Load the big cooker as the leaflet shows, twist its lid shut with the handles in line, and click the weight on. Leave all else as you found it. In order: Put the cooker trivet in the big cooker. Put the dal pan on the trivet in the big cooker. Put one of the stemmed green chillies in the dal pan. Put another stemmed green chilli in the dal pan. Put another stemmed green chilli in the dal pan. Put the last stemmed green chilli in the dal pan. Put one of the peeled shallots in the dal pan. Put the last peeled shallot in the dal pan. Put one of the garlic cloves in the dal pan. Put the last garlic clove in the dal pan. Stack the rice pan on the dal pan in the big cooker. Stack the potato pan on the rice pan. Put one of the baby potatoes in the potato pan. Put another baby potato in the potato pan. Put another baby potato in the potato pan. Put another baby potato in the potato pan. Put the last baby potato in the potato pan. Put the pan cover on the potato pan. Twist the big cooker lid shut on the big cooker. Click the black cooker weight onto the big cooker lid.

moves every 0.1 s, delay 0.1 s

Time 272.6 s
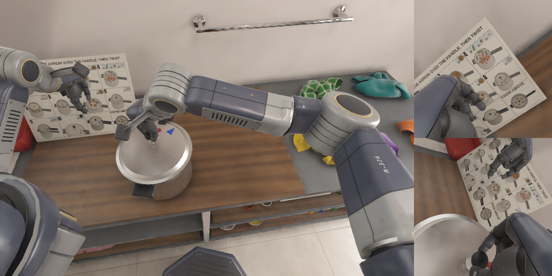C555 R461610332500600500420500560010t515529624i515564625m506545563r490543555l478542551e560569307 L409609361500600500514500401024t515480624i515426625m506457574r490460566l479461560e390596271 E512554

R501499499
hold
R501502498
R501504496
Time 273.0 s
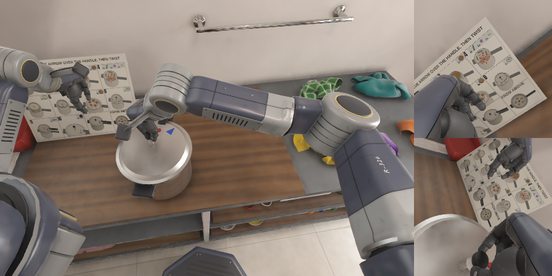C555 R461610332500600500420500560010t514529624i515564625m506545563r490543555l478542551e560570307 L409609361500600500514500401024t515480624i515426625m506457574r490460566l479461560e390596271 E512554

R501504497
R501504499
R502504499
R501504499
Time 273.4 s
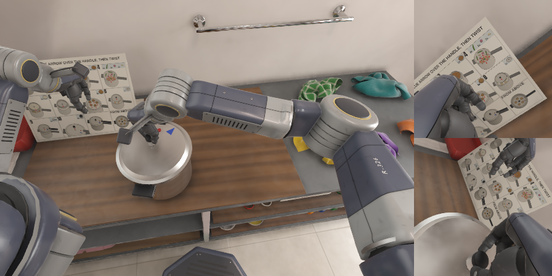C555 R461612332500600500420500560010t514529624i515564625m506545563r490543555l478542551e560571307 L409609361500600500514500401024t515480624i515426625m506457574r490460566l479461560e390596271 E512554

hold
R501500498
Rt504530488
hold
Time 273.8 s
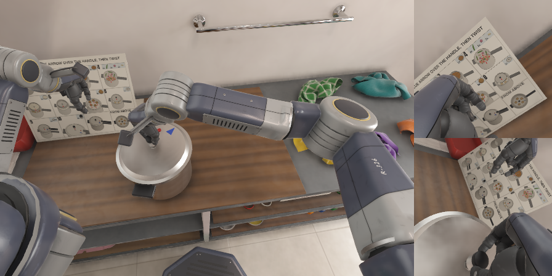C555 R461613332500600500420500560010t514529624i515564625m506545563r490543555l478542551e560572307 L409609361500600500514500401024t515480624i515426625m506457574r490460566l479461560e390596271 E512554

hold
hold
R501501499
R501504499
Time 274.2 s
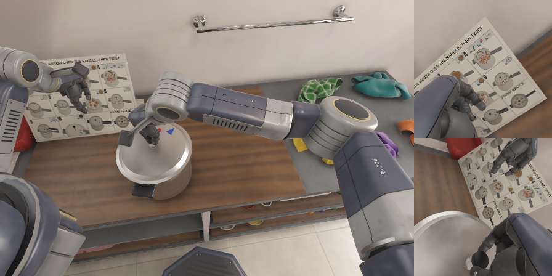C555 R461613332500600500420500560010t515529624i515564625m506545563r490543555l478542551e560572307 L409609361500600500514500401024t515480624i515426625m506457574r490460566l479461560e390596271 E512554

R501505499
R501505499t503524492i504478492
Rt501508498i501492498
Rt500499500i500501500
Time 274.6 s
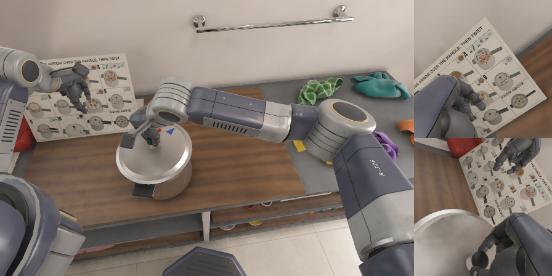C555 R461616332500600500420500560010t515529624i515564625m506545563r490543555l478542551e560573306 L409609361500600500514500401024t515480624i515426625m506457574r490460566l479461560e390596271 E512554

Rt500498500i500502500
Rt500497500i500503500
Rt500497500i500503500
Rt500497500i500503500
Ri500501500m500499503r500498502l500498502
Rm500499506r500499504l500499503
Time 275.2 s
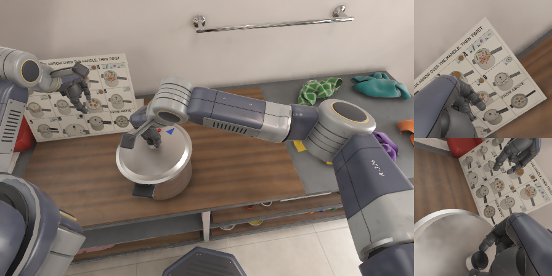C555 R461616332500600500420500560017t515525624i515569625m506545563r490543555l478542551e560573306 L409609361500600500514500401024t515480624i515426625m506457574r490460566l479461560e390596271 E512554

R501495499r500498507l500499504
R501491499t500505500i500496500m500500509r500498509l501498507
R500489499t500510500i500491500l501498506e498491502
R500490499t501509498i501492498m500500504r500500503l501499504
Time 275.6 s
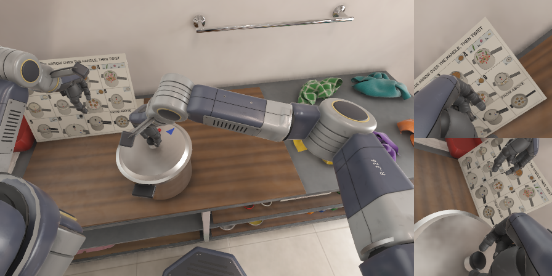C555 R461614332500600500420500560017t515524624i515568626m507544569r490541562l478540555e560572306 L409609361500600500514500401024t515480624i515426625m506457574r490460566l479461560e390596271 E512554

R501494499t500502500i500497500m500500502r500500501
Rt500503500i500496500
R501503499t500501501i500499501
R501507499t500503500i500496500
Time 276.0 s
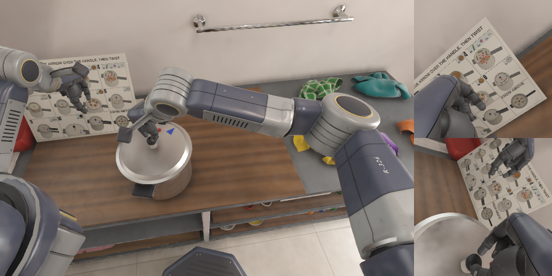C555 R461611332500600500420500560006t515531624i515562625m507544574r490540566l479539559e560570307 L409609361500600500514500401024t515480624i515426625m506457574r490460566l479461560e390596271 E512554

R501508499t501505498i501494498m500500499
R501509498t502516495i503483494m500500497r500501498l500500498
R501512498t503527489i505474488r500500497
R502515498t504530487i506472486m500500497l501500497
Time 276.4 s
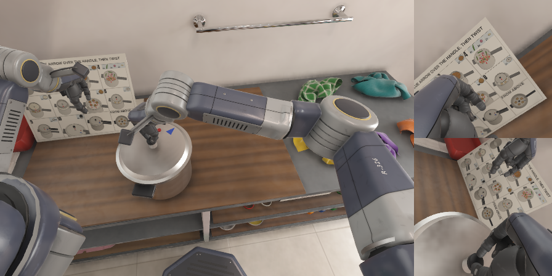C555 R460613332499600501420499560002t515534624i516557625m507544574r490540566l479539559e560571307 L409609361500600500514500401024t515480624i515426625m506457574r490460566l479461560e390596271 E512554

R502519499m500500497r500500497
R502521499m500500497r500500497l501501498
R502522499t503528488m500500497r500500497l500500498
Rt503527489i505474488m500500497r500500497l500500498
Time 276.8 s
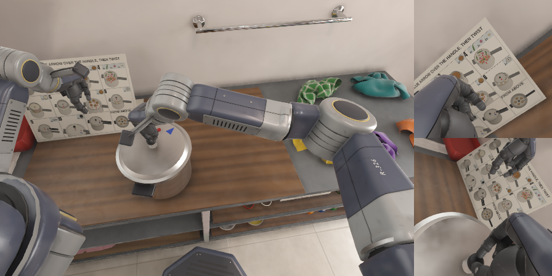C554 R460614333498600501420498560001t515535624i516557625m507544570r490540562l479540556e559572308 L408609362500600500514500401024t515480624i515426625m506457574r490460566l479461560e389596272 E512554

Rt503525490i505476489m500500497l500500498
Rt503523491i504477490m500500497r500501497l500501498
R502521499t503520492i504480491m500500497l500501498
R502514499t502519493i503482492m500500497l500501498
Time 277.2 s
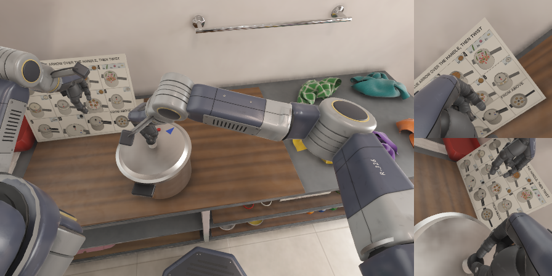C554 R460614333498600501420498560001t515535624i516557625m507544566r491540559l479540553e559572308 L408609362500600500514500401024t515480624i515426625m506457574r490460566l479461560e389596273 E512554

R502507499t502518494r499501498
R502500499t503521492i504480491m500501498l500501499
R502494499i504480491e499494501
R502493498t502514495i503488495m500500502r500500502l500500501e499494501
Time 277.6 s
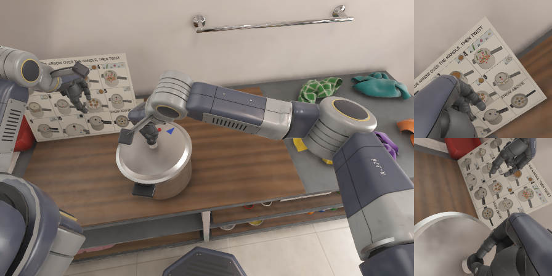C555 R461613332500600500420500560001t515535624i516557625m507544563r490541556l478541551e560572307 L409609362500600500514500401024t515480624i515426625m506457574r490460566l479461560e390596272 E512554

Rt500499499i500503499m500497504r500499506l501498505e500494501
Rt499483503i498519503m499499509
Rt499482503i497519503m499500506l501498506
Rm500500504r500500502l500499504
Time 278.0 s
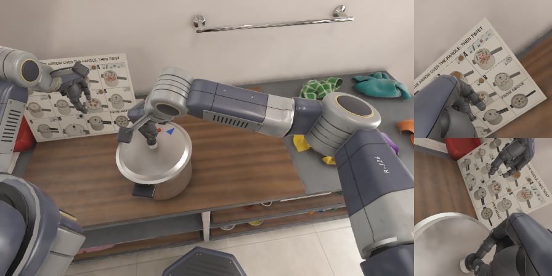C555 R461611332500600500420500560000t515536623i517558624m507543567r490540561l479540555e560570307 L409609361500600500514500401024t515480624i515426625m506457574r490460566l479461560e390596271 E512554

Rm500500502r500500502
Rm500500502r500500502
Rm500500502r500500502l500500501
Rm500500502r500500502
hold
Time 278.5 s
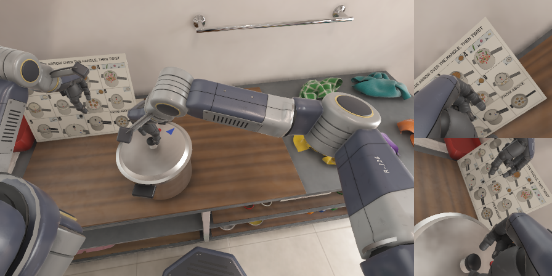C555 R461612332500600500420500560020t515522625i515571626m506543573r490540565l478539559e560570307 L409609361500600500514500401024t515480624i515426625m506457574r490460566l479461560e390596271 E512554

R501504499
R501508499
R501510499
R501508499
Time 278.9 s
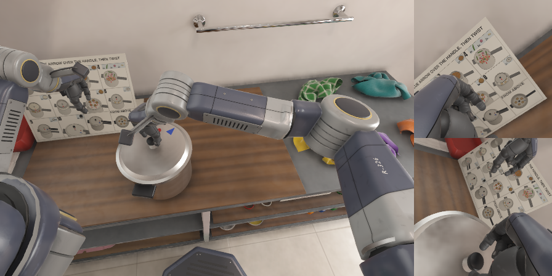C555 R461614332500600500420500560020t515522625i515571626m506543574r490540566l478539560e560571307 L409609361500600500514500401024t515480624i515426625m506457574r490460566l479461560e390596271 E512554

R501505498
hold
hold
Rt500506500i500494500
Rt500507500i500493500
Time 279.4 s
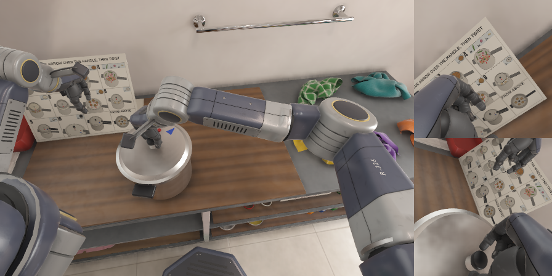C555 R461616332500600500420500560020t515522625i515571626m506543574r490540566l478539560e560572306 L409609361500600500514500401024t515480624i515426625m506457574r490460566l479461560e390596271 E512554

Ri500493500
Ri501493500
Rt501507498i501492498
Rt502519494i503481493m500500498r500500498l501501498
Rt503529489i505472488m500500497r500500497
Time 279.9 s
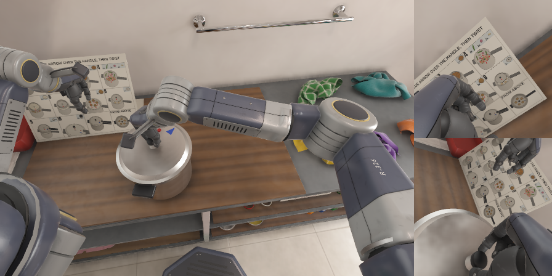C555 R461616332500600500420500560012t515527625i515565626m506543574r490540566l478539560e560572306 L409609361500600500514500401024t515480624i515426625m506457574r490460566l479461560e390596271 E512554

Rt503532487i506470486l501501497
Rt503532487i506470486m500500497r500500497
R501497499m500500497r500500497l500500498
R500496499m500500497l500500498
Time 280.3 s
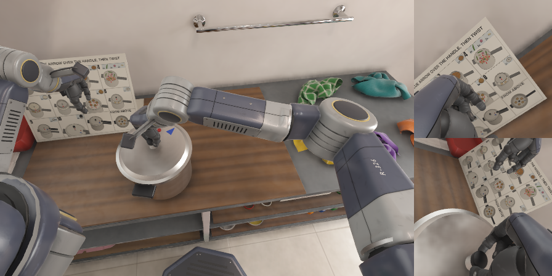C555 R461616332500600500420500560009t515529624i515564625m507543570r490540562l479540557e560572306 L409609361500600500514500401024t515480624i515426625m506457574r490460566l479461560e390596271 E512554

R500496499i506469486m500500497r500500497l500500498
R501496499500500500500
Rm500500497r500501497l500501498
hold
Rm500500497r500501498l500501498
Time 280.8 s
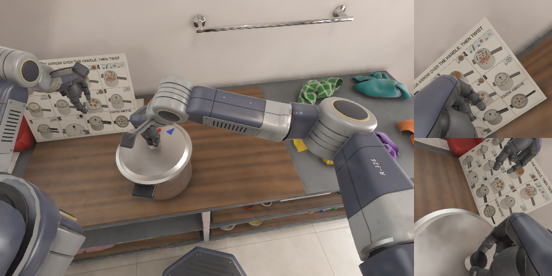C555 R461616332500600500420500560010t515529624i515563625m507543567r490541559l479540554e560572306 L409609361500600500514500401024t515480624i515426625m506457574r490460566l479461560e390596271 E512554

R501498499
R501499499t502524491i504477491r500501499
Rt500509498i501492498m500500501r500500501
Rt500499500i500501500l500500501
Rt500498500i500502500
Rt500497500i500503500
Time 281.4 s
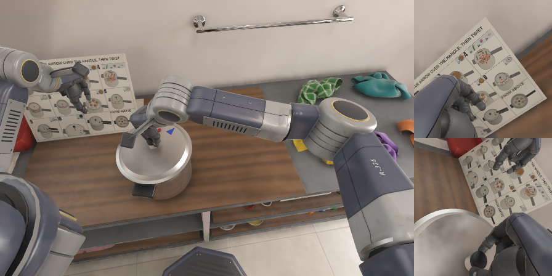C555 R461616332500600500420500560012t515527625i515564626m507543565r490541558l478541552e560572307 L409609361500600500514500401024t515480624i515426625m506457574r490460566l479461560e390596271 E512554

R501500498t500497500i500504500
Rt500494500i500506500m500501503r500499503l500500502
Rt500496500i500504500m500500504r500498503l500500503
Rt500498500m500500506r500498504l501498505
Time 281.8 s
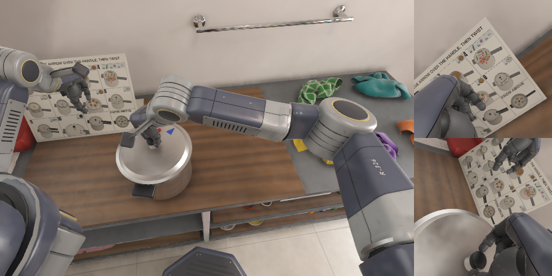C555 R461616332500600500420500560018t515524625i515569626m507544566r490541559l478541553e560572307 L409609361500600500514500401024t515480624i515426625m506457574r490460566l479461560e390596271 E512554

Rm499500506r500499503l501498503
R501498499t500501500l500500502
R501490499r500500502l500500502
R502481499t500498500i500503500m500500502
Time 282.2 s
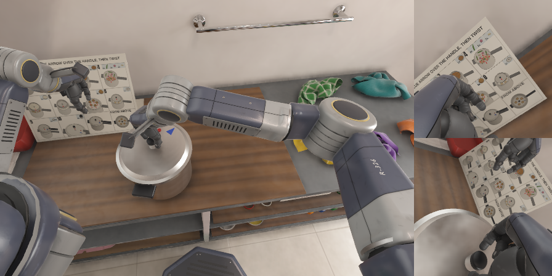C555 R461616332500600500420500560021t515521625i515571626m506544573r490539563l479539558e560572307 L409609361500600500514500401024t515480624i515426625m506457574r490460566l479461560e390596271 E512554

R507474498500502500500t500492500i500508500r500500502
R517471497500505500500r500501501
R531479496500509500500r500501501e523488499
R544490495500512500500r500501501e536495495
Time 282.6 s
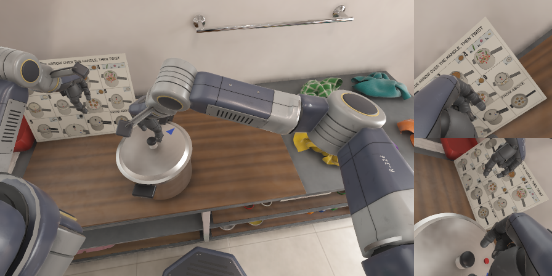C555 R464606332500600500422500563030t515516625i515578626m506544574r490539565l478539559e563568307 L409609361500600500514500401024t515480624i515426625m506457574r490460566l479461560e390596271 E512554

R550497495500514500500e538499492
R550499495500514500500e538502489
R549500495500514500500e536501487
R548500495500514499500
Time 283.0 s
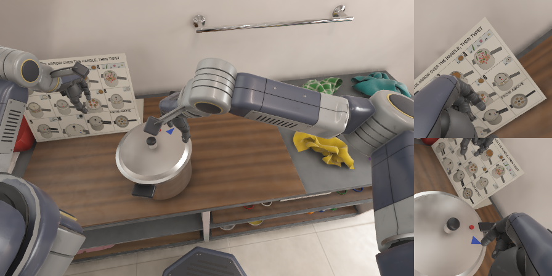C555 R484603330500600500436500577033t515514625i515579626m506544574r490540566l478539559e579567304 L409609361500600500514500401024t515480624i515426625m506457574r490460566l479461560e390596271 E512554

R546500495500513499500
R542499495500512500500
R534500496499510500500
R526499497500507499500e517498489
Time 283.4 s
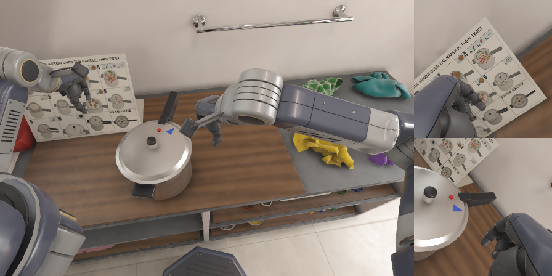C555 R505603328499600500454500589033t515514625i515579626m506544574r490540566l478539559e596569295 L409609361500600500514500401024t515480624i515426625m506457574r490460566l479461560e390596271 E512554

R514499498500504499500
hold
hold
hold
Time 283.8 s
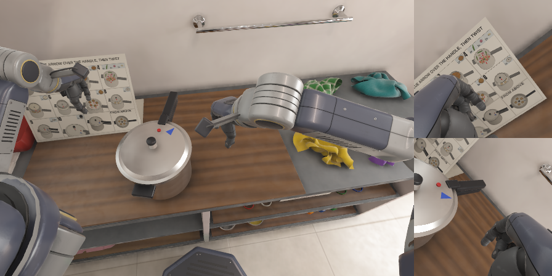C555 R510603328500600500459500591033t515514625i515579626m506544574r490540566l478539559e598568293 L408609361500600500514500401024t515480624i515426625m506457574r490460566l479461560e390596271 E512554

hold
hold
hold
hold
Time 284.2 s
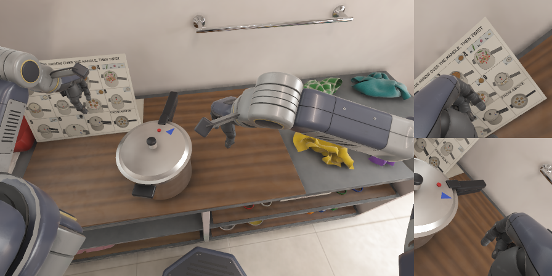C555 R510603328500600500459500591033t515514625i515579626m506544574r490540566l478539559e598568293 L409609361500600500514500401024t515480624i515426625m506457574r490460566l479461560e390596271 E512554

hold
hold
hold
hold
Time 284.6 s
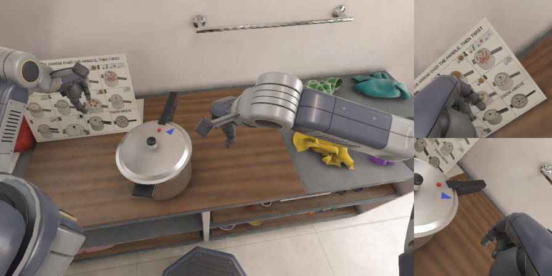C555 R510603328500600500459500591033t515514625i515579626m506544574r490540566l478539559e598568293 L409609361500600500514500401024t515480624i515426625m506457574r490460566l479461560e390596271 E512554

done
